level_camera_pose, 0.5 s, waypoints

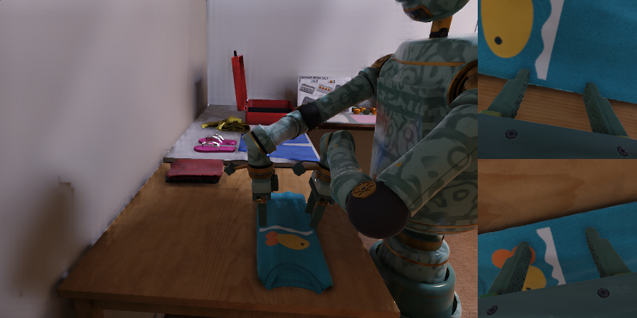R 75 432 710, 9 100 -1, 5 0 100, 65. L 210 432 707, -21 98 1, 6 0 100, 64. Base. Camera 485, 1 35 94, 100 -2 0
R519608428509600499505500600065 L553608427479598501506500600064 B500500500

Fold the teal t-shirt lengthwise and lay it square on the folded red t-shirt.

R519616428509600499505500600065 L553616427479598501506500600064
